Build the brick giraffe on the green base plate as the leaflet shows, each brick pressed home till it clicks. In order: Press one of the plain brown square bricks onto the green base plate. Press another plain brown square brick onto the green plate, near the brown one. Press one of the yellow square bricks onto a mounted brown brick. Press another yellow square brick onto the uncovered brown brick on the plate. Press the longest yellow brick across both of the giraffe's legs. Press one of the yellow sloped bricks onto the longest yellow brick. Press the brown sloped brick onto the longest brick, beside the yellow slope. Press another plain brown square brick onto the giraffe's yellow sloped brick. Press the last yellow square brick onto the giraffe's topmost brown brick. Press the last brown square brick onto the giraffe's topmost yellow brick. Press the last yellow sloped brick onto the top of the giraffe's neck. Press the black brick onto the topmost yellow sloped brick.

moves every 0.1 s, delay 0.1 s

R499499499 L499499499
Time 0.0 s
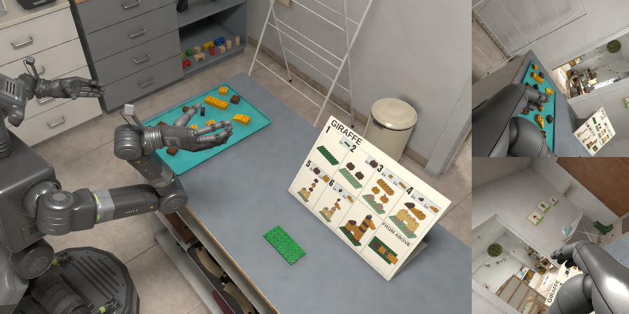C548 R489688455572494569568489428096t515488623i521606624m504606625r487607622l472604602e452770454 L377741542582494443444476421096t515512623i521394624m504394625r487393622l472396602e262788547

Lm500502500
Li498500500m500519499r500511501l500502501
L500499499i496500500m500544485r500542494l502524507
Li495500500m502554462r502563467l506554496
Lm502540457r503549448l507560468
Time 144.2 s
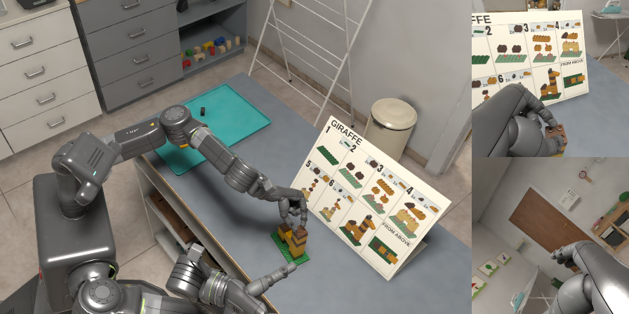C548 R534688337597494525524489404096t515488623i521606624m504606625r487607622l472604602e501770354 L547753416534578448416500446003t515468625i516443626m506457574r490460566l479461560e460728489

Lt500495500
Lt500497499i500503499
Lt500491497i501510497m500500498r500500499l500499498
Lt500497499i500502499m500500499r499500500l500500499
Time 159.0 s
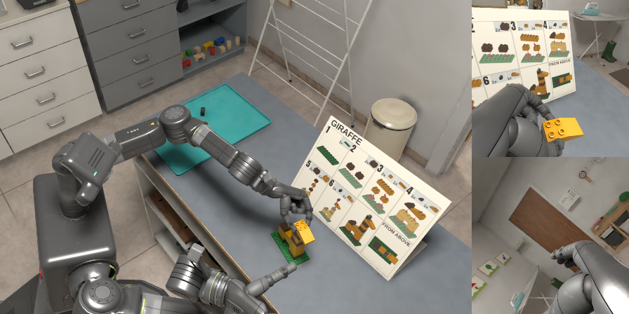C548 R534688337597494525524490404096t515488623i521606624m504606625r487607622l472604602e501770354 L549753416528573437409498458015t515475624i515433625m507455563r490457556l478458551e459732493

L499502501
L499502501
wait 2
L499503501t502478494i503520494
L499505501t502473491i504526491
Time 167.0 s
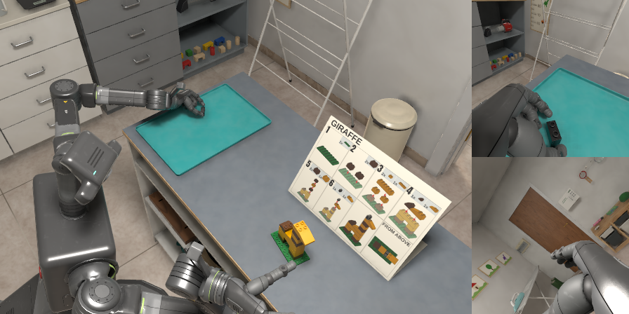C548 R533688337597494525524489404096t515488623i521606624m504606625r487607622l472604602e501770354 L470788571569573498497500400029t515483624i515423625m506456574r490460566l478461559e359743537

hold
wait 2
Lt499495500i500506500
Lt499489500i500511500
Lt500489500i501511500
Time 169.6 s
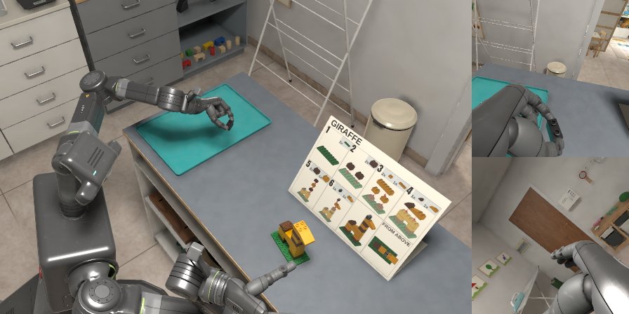C548 R533688337597494525524489404096t515488623i521606624m504606625r487607622l472604602e501770354 L500753512561573468453500412015t515474624i515433625m507455562r490457556l478458551e393736541

L525489451500509500500e541488492
L525489450500510500500
L524490450500510499500
L524492449500510499500
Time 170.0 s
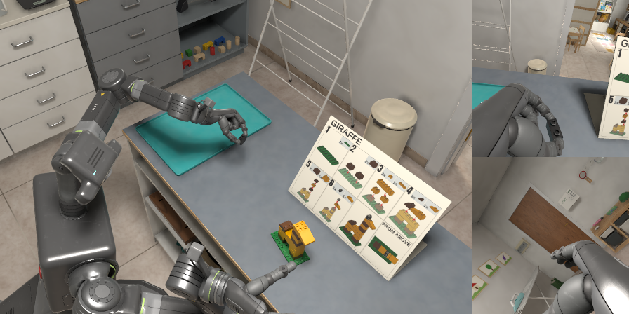C548 R533688337597494525524489404096t515488623i521606624m504606625r487607622l472604602e501770354 L511748491555573460441500419015t515474624i515433625m507455562r490457556l478458551e410731537

L524492450500509500500e541492482
L525492450500509500500e540489479
L525492451500509500500
L524493450500510499500
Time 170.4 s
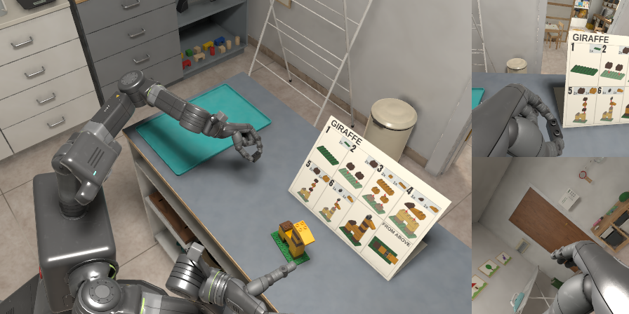C548 R534688337597494525524489404096t515488623i521606624m504606625r487607622l472604602e501770354 L521746470550573453431500427015t515474624i515433625m507455562r490457556l478458551e427728528

L524494449499510499500
L525495450499510499500e535495470
L525495450500509500500
L524495450500509500500
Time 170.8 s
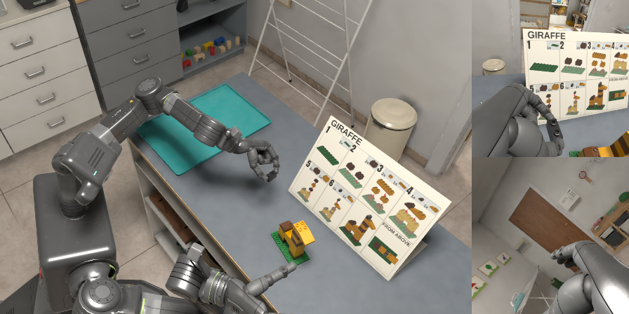C548 R534688337597494525524489404096t515488623i521606624m504606625r487607622l472604602e501770354 L532744449542573446421500438015t515474624i515433625m507455562r490457556l478458551e442726516

L524496450500509499500
L525499451499510499500e528499462
L524501452500509499500
L520502460500508499500
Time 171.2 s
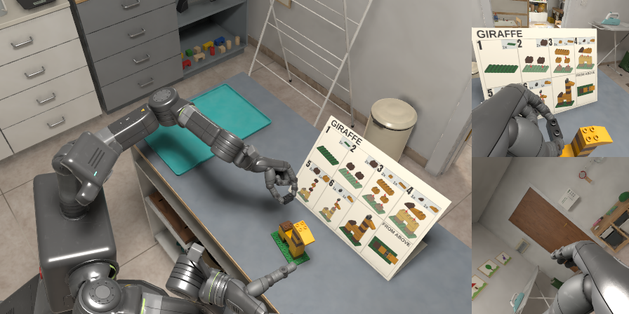C548 R534688337597494525524490404096t515488623i521606624m504606625r487607622l472604602e501770354 L542744428534573441414500449015t515474624i515433625m507455562r490457556l478458551e454725500

L513505471500506500500
L508505485
L502502495499501499500
hold
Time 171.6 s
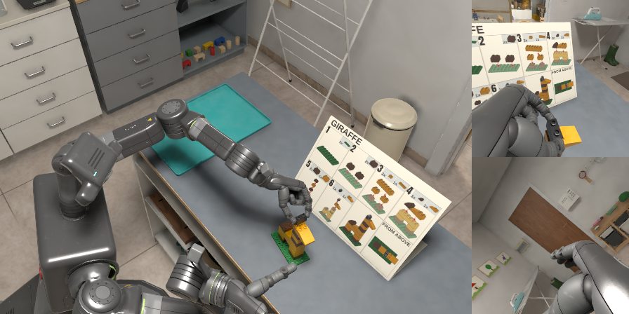C548 R534688337597494525524490404096t515488623i521606624m504606625r487607622l472604602e501770354 L548746417530573439410500456015t515474624i515433625m507455562r490457556l478458551e458727493

hold
hold
L499499500
hold
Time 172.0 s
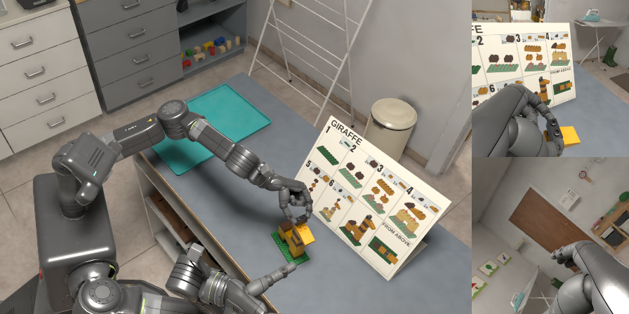C548 R534688337597494525524489404096t515488623i521606624m504606625r487607622l472604602e501770354 L548746417531572438410500456015t515474624i515433625m507455562r490457556l478458551e458727493

L499501501500500501500
L499503502500501502500
L499505502500502503500
L498504502
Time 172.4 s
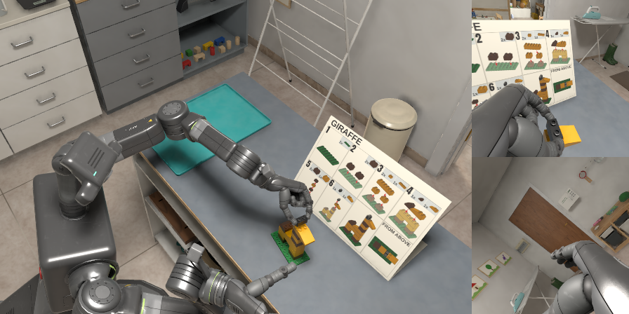C548 R534688337597494525524489404096t515488623i521606624m504606625r487607622l472604602e501770354 L548747417528573438410498457015t515474624i515433625m507455562r490457556l478458551e458728493

L498504501
L498503501
L499503501
L499502501
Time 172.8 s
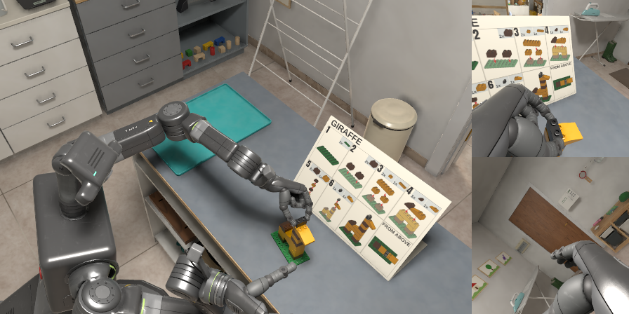C548 R534688337597494525524489404096t515488623i521606624m504606625r487607622l472604602e501770354 L548748417527573437410497457015t515474624i515433625m507455562r490457556l478458551e458729494

hold
hold
L498500501498500499500
L498499502496500499500
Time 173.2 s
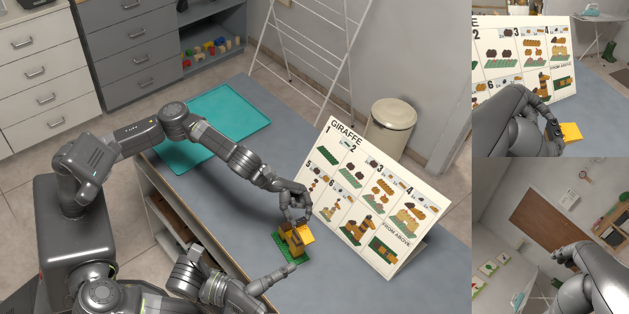C548 R534688337597494525524490404096t515488623i521606624m504606625r487607622l472604602e501770354 L548749417528572437410498458015t516474624i516433625m507455562r490457556l478458551e458730494

L498499502496500499500
L498499502
L498501501
L498502501
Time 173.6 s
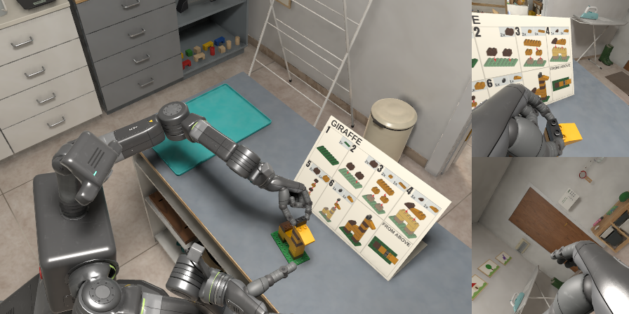C548 R534688337597494525524489404096t515488623i521606624m504606625r487607622l472604602e501770354 L547749418528570434409497458015t516474624i515433625m507455562r490457556l478458551e457731495

L499502501
hold
L499501500
hold
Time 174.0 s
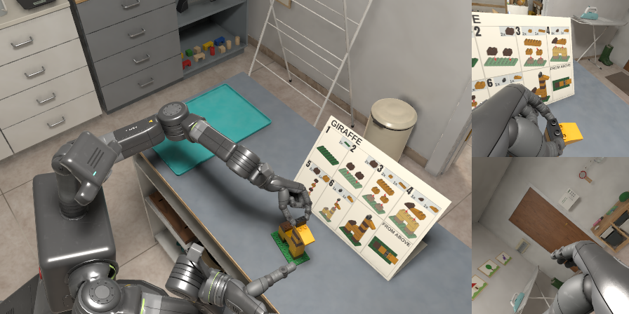C548 R534688337597494525524489404096t515488623i521606624m504606625r487607622l472604602e501770354 L547749418529570434409497458015t516474624i515433625m507455562r490457556l478458551e457731496

Lt499487496
L499500500501501500500
L499498500503501500500
L499497499504501500500
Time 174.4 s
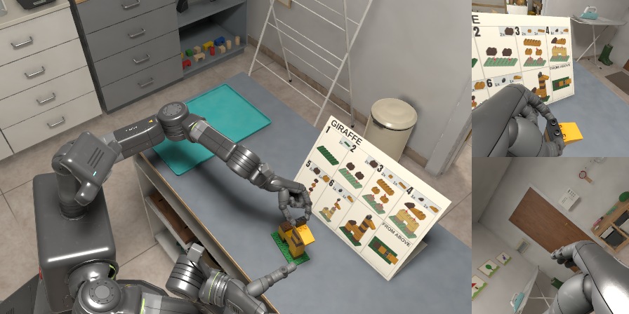C548 R534688337597494525524489404096t515488623i521606624m504606625r487607622l472604602e501770354 L547749418528571435409498458015t516474624i515433625m507455562r490457556l478458551e458731495

Le500493497
hold
L498501501
L498502501
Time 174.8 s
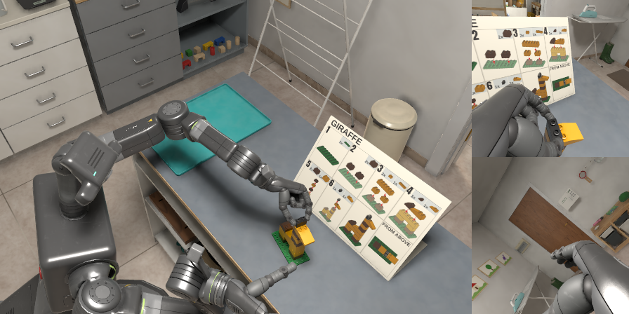C548 R534688337597494525524490404096t515488623i521606624m504606625r487607622l472604602e501770354 L548749417528572437409499459015t515474623i515432625m507455562r490457556l478458551e458729495

hold
hold
L499503500t501480494i503520494m500500501r500500501
L499505500t502474492i504525492
L499507500t502474491i504525491
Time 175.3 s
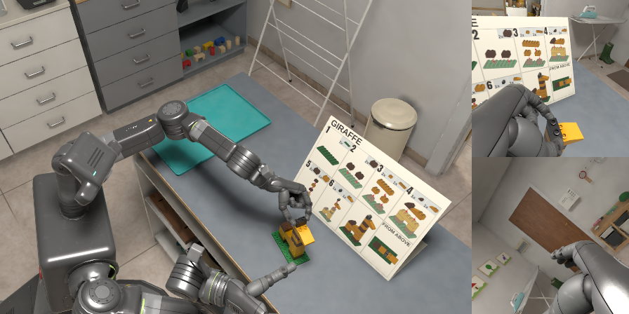C548 R534688337597494525524489404096t515488623i521606624m504606625r487607622l472604602e501770354 L548749417528572437409499459014t515473623i516433625m507455563r490457556l478458551e458730495

L499507500i503526491
L499508500r500500499
L500509499
hold
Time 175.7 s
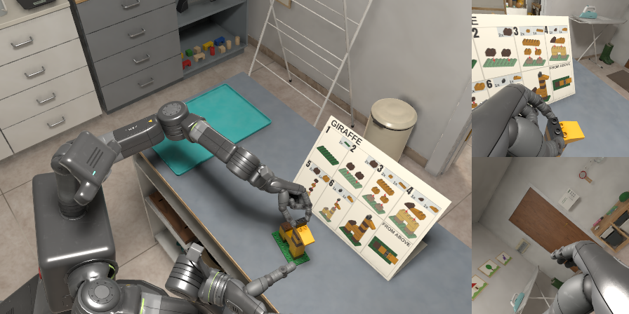C548 R533688337597494525524489404096t515488623i521606624m504606625r487607622l472604602e501770354 L547750418528572436409499459014t517473623i517432625m507455563r490457556l478458551e458730495

hold
L500508499
L500506499
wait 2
L499503499t500487496i501513496
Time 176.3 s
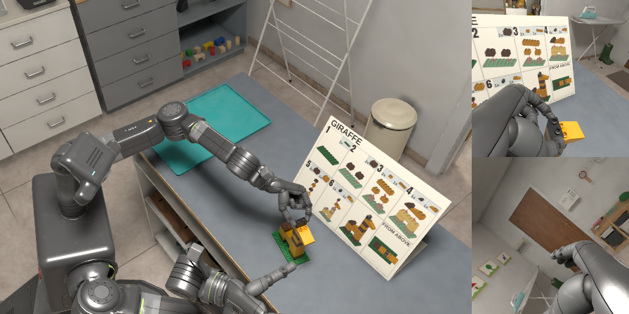C548 R533688337597494525524489404096t515488623i521606624m504606625r487607622l472604602e501770354 L548750418528572436409499459014t517473623i517433625m507455563r490457556l478458551e458730495

L499500499t500499500i500500501
L499499499t500501500i500499500
Lt500501500i500499500
Lt500501500i500499500
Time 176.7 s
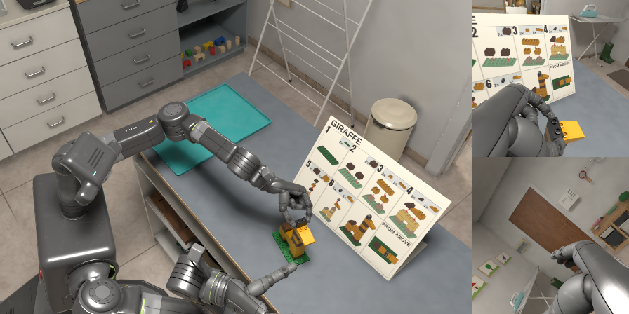C548 R534688337597494525524490404096t515488623i521606624m504606625r487607622l472604602e501770354 L548750417527572437409498459017t517475624i517430626m507455563r490457556l478458551e458730494

Lt500502500i500498500
Lt499508500i499492500m500501504r500501504l501502502
Lm500501507l500501503
Lt499505501i499496500m500501507r500503504l501502506
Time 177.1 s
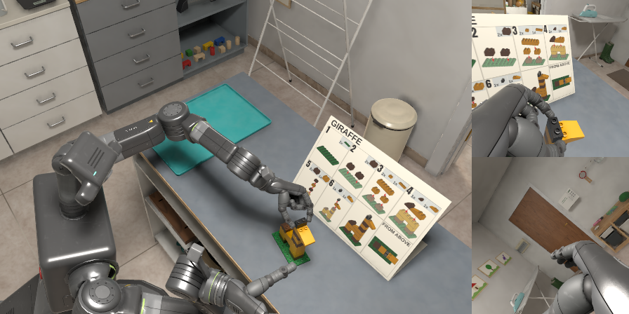C548 R534688337597494525524489404096t515488623i521606624m504606625r487607622l472604602e501770354 L548750417528572437409499459026t516481624i517424626m507456567r490458559l478459553e458730494

Li499499500m500500506r500501505l500501504
Li499500500r500501505
L498499503t499500500m500500503r500500504l500500502
hold
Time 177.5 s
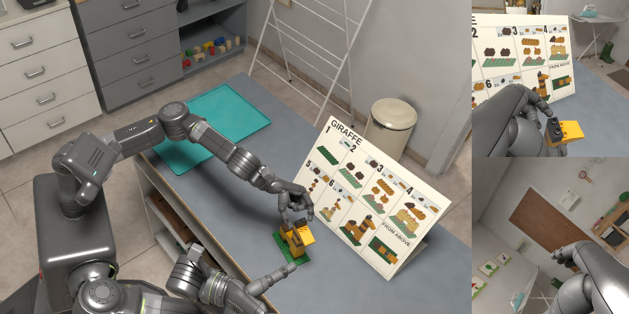C548 R534688337597494525524489404096t515488623i521606624m504606625r487607622l472604602e501770354 L547750417528572437409499459028t515483625i516423626m507456573r490460564l478460557e458730495

Lr500500502l501500502
Lr500500501
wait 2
L498488501t500505500i499496500
L497476501t500510500i499490500
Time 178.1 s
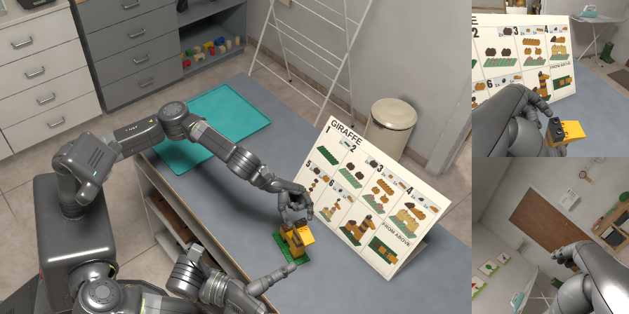C548 R534688337597494525524489404096t515488623i521606624m504606625r487607622l472604602e501770354 L547749418527572437409498459030t515484624i515422626m507457574r490460566l479461559e457730495

L492464504t500512500i500489500
L485461508e492478506
L475462514
L467469518
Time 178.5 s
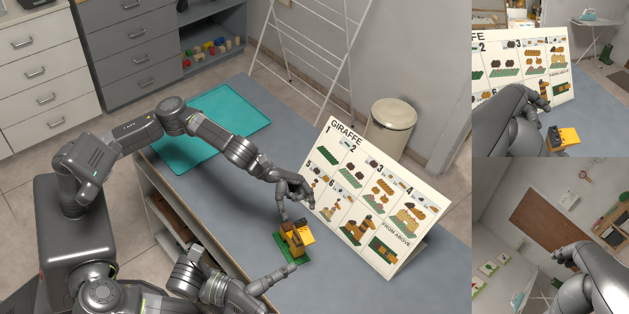C548 R534688337597494525524490404096t515488623i521606624m504606625r487607622l472604602e501770354 L544736420528572437409499459046t515495625i515411626m507457574r490460566l479461559e454721498

L461478521
L460486522
L465497519
L473506515
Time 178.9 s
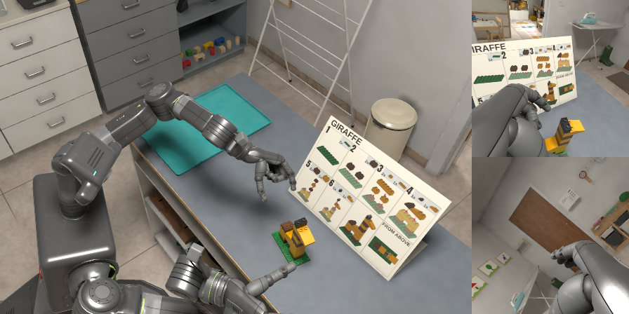C548 R534688337597494525524489404096t515488623i521606624m504606625r487607622l472604602e501770354 L528728428528572437409499458047t515496624i515411626m507457574r490460566l479461559e446719509

L484507508
L494503503
hold
hold
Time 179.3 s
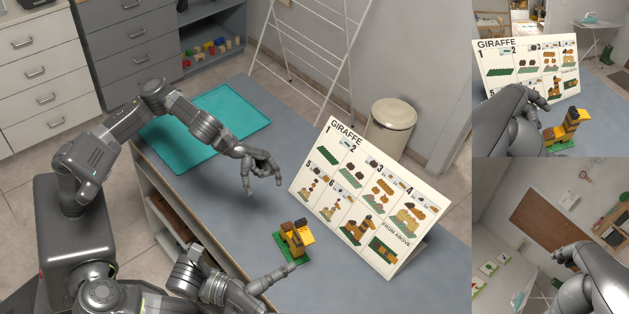C548 R534688337597494525524489404096t515488623i521606624m504606625r487607622l472604602e501770354 L523730431528572437409499459047t515496624i515411626m507457574r490460566l479460559e443721513

hold
hold
hold
hold
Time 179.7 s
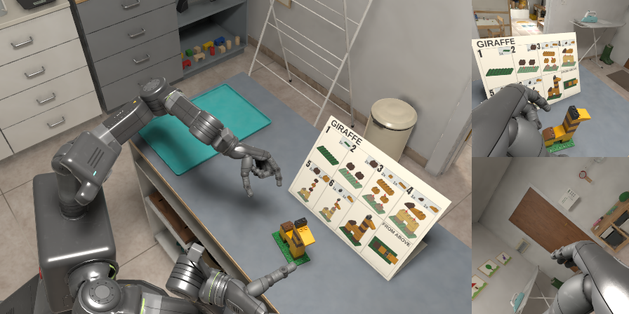C548 R534688337597494525524489404096t515488623i521606624m504606625r487607622l472604602e501770354 L523730431528572437409499459047t515496624i515411626m507457574r490460566l479461559e443721513

hold
hold
hold
hold
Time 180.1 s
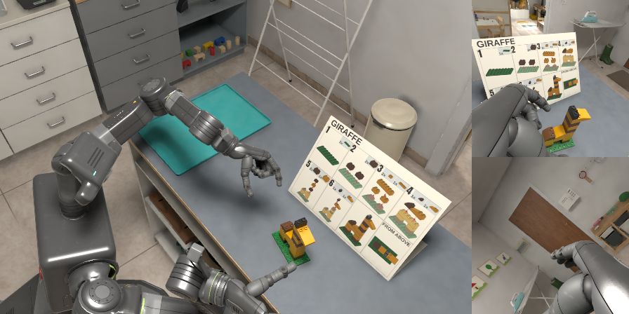C548 R534688337597494525524489404096t515488623i521606624m504606625r487607622l472604602e501770354 L523730431528572437409499459047t515496624i515411626m507457574r490460566l479461559e443721513

done
